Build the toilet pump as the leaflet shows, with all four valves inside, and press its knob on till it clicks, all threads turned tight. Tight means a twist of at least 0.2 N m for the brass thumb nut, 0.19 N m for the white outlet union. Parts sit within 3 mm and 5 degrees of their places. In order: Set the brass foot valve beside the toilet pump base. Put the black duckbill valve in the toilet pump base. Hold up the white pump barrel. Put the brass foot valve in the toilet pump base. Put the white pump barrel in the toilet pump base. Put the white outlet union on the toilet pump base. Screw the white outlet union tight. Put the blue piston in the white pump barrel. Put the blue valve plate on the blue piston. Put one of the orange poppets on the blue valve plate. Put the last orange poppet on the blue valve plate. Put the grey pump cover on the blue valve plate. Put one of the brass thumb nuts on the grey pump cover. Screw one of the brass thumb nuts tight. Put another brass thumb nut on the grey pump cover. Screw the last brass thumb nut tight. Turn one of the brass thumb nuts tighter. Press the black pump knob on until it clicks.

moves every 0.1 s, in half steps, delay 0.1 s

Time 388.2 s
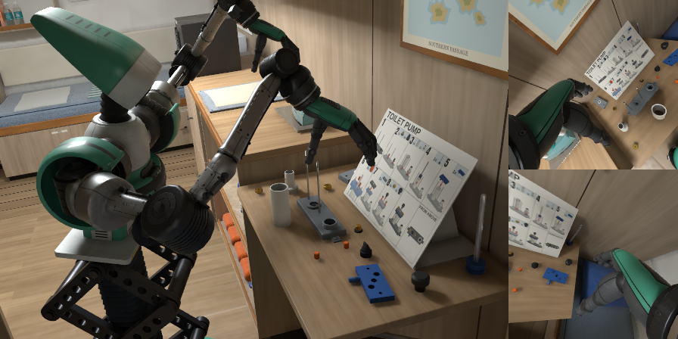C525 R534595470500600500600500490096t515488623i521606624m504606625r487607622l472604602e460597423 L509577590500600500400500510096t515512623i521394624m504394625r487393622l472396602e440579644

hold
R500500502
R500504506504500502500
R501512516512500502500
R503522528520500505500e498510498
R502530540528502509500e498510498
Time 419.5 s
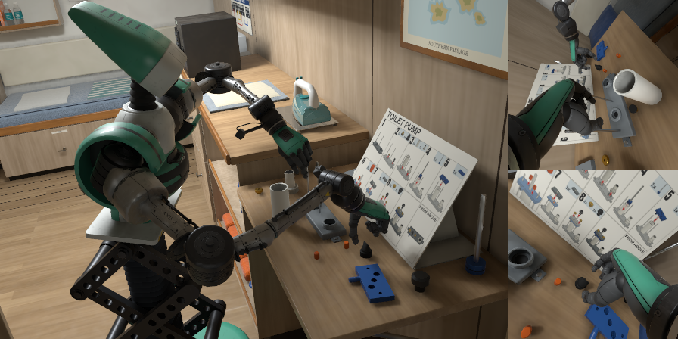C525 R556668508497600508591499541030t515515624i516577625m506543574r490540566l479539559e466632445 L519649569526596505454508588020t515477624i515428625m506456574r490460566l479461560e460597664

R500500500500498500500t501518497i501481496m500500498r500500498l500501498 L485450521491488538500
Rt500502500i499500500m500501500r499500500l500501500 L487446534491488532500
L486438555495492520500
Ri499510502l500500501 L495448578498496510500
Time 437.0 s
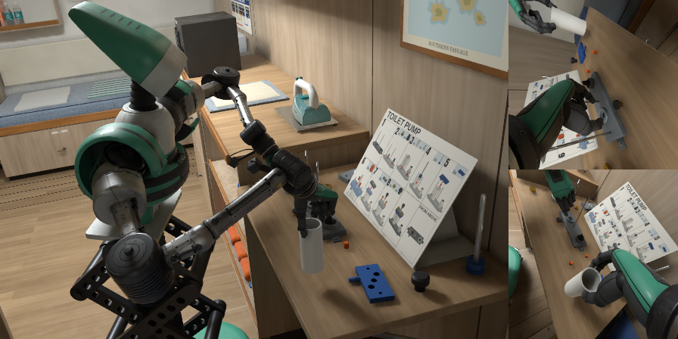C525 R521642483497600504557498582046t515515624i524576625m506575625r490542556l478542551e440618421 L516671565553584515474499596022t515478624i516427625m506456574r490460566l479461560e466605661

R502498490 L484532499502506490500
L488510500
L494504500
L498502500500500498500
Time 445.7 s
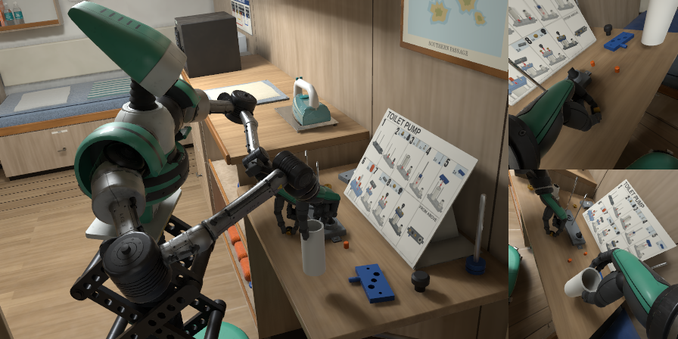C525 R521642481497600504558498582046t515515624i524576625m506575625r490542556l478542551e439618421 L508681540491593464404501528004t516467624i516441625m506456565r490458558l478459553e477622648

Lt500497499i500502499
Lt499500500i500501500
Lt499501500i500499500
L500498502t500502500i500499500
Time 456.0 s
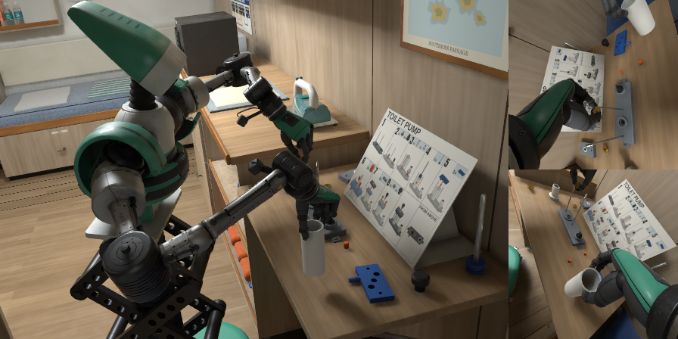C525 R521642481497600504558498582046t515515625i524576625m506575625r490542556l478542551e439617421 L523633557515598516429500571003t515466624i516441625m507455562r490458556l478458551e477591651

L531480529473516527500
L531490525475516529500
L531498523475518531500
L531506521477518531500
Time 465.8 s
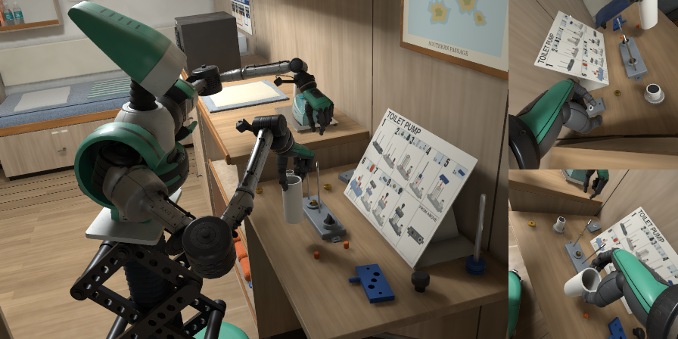C525 R513638540497600504563499577046t515515624i524576625m506575625r490542556l478542551e473625449 L541642627499600501444499583012t515472624i515434626m506456574r490460566l478461560e450601668

R536508603500502498500
R546514596
R553518580502502498500
R554518562502502498500
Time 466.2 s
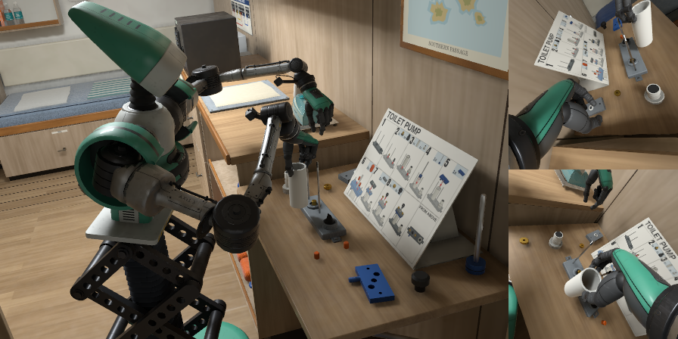C525 R519640558496600504564500577046t515515624i524576625m506575625r490542556l478542551e481624463 L541642627499600501444499583012t515472624i515434626m506456574r490460566l478461560e450601668

R546516540e514492541
R533512523
R520506509
R510504504
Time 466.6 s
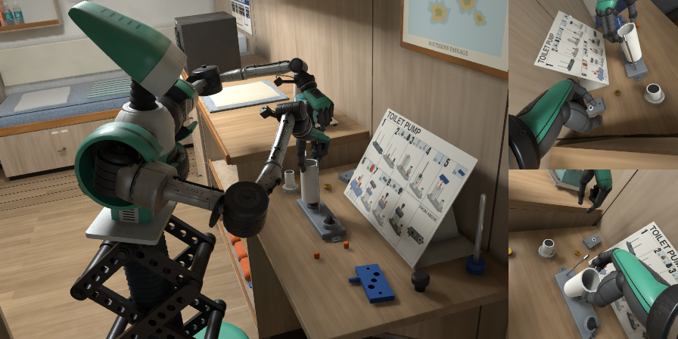C525 R528643568497600504565499576046t515515624i524576625m506575625r490542556l478542551e484623473 L541642627499600500444499583012t515472624i515434626m506456574r490460566l478461560e450601668

hold
hold
hold
hold
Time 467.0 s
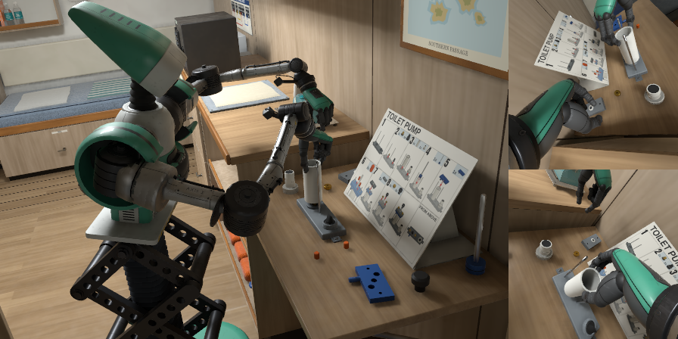C525 R530643569497600504565498576046t515515624i524576625m506575625r490542556l478542551e484623473 L541642627499600500444499583012t515472624i515434626m506456574r490460566l478461560e450601668

hold
R500500498
R500504498
R500508498
R500510498
R500508498
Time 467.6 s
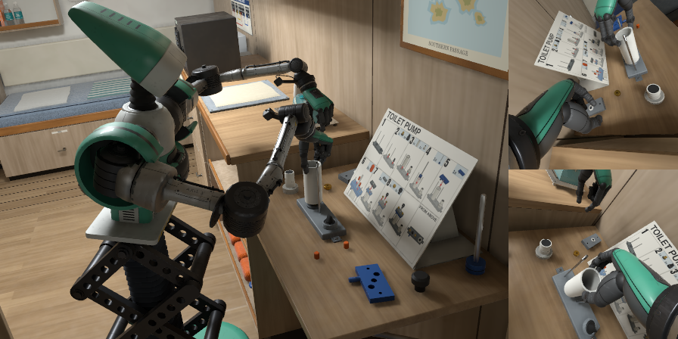C525 R530644568497600504565498576046t515515624i524576625m506575625r490542556l478542551e484624473 L541642627499600500444499583012t515472624i515434626m506456574r490460566l478461560e450601668

R498508500
R498510500
R498510500
R500510500
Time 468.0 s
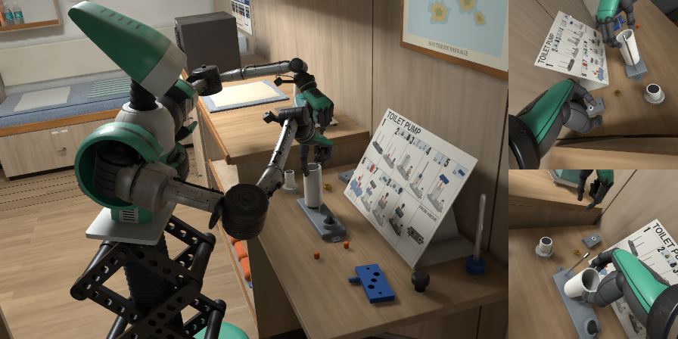C525 R530646568497600504565498576046t515515624i524576625m506575625r490542556l478542551e484625473 L541642627499600500444499583012t515472624i515434626m506456574r490460566l478461560e450601668

R500510500
R500510500
R498510500
R498508500
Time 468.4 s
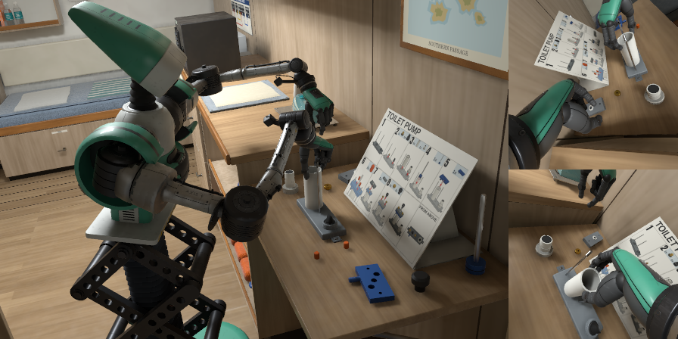C525 R530649568497600505565498576046t515515624i524576625m506575625r490542556l478542551e483626472 L541642627499600500444499583012t515472624i515434626m506456574r490460566l478461560e450601668

hold
hold
R500498500
hold
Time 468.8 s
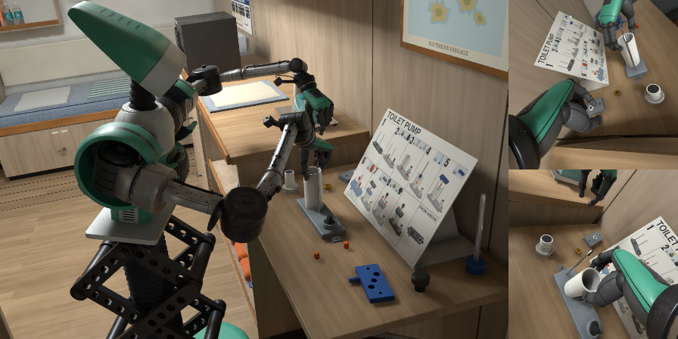C525 R530649568497600505565498576046t515515624i524576625m506575625r490542556l478542551e483626472 L541642627499600500444499583012t515472624i515434626m506456574r490460566l478461560e450601668

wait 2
R500502500t500513498i500493499m500494498
R500504500500502500500t500502500i500499500m500499500
Rt500499500i500501500m500501500
R498502498500500500500t500499500i499502500m500502500
Rt500499500i500502500m500502500
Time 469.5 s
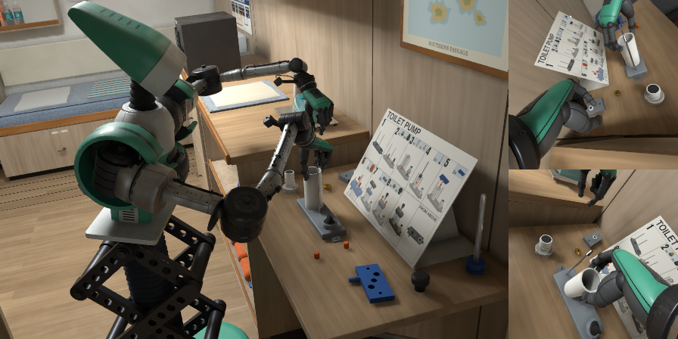C525 R530649568497600505565498576049t515513624i524577625m506576625r490542556l478542551e483626472 L540642627499600500444499583012t515472624i515434626m506456574r490460566l478461560e450601668

R500498500t500498500i500503500m500503500
R500482500t500493500i500508500m500509500r500499502l500499502
R500460500i500509500m500510500r500499503l500499503
R500438502i500506500m500507500r500498507l501497504
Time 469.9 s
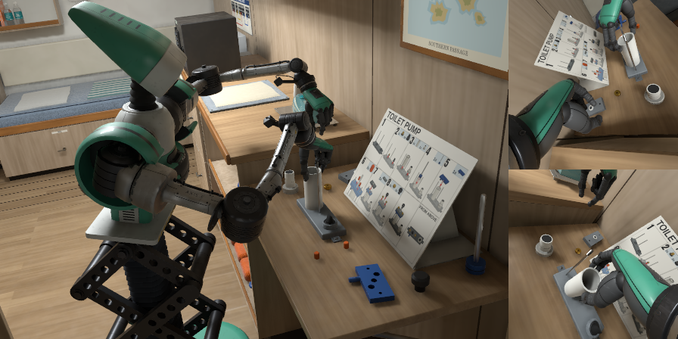C525 R530648568497600505565498576059t515509624i524583625m506582625r490542557l478541552e484625473 L541642627499600500444499583012t515472624i515434626m506456574r490460566l478461560e450601668

R500428510r500499506l501498505
R497428532500494500500l500500504
R492440558498490500500r500500502l500500503
R479482577498484498500r500500502
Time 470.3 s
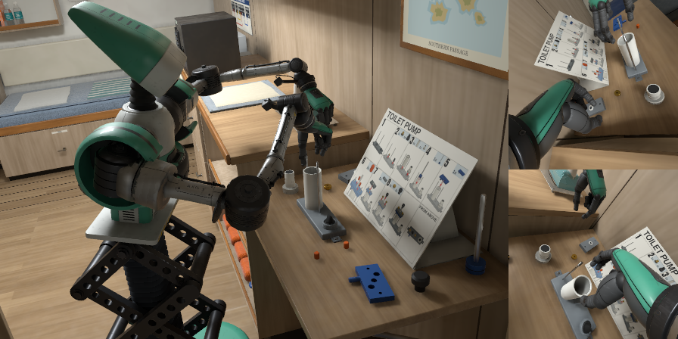C525 R529636571497600505564498577066t515506624i524587625m506587625r490540563l479539557e486620476 L541642627499600501444499583012t515472624i515434626m506456574r490460566l478461560e450601668

R465530585498480498500l500500502
R455566576498478498500r500500502
R451576568498480496500t500501500e495524534
R454582562498480496500l501500501e499504524
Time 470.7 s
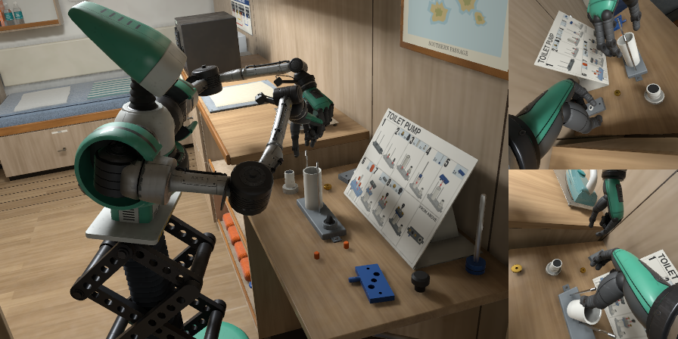C525 R524639586498600502554499584066t515506624i524587625m506587625r490540565l478539559e487619488 L541642627499600500444499583012t515472624i515434626m506456574r490460566l478461560e450601668

R458582562500480498500e503484524
R470574559500482498500e503474528
R478566553500486498500e503476534
R488546540500488498500e501482530
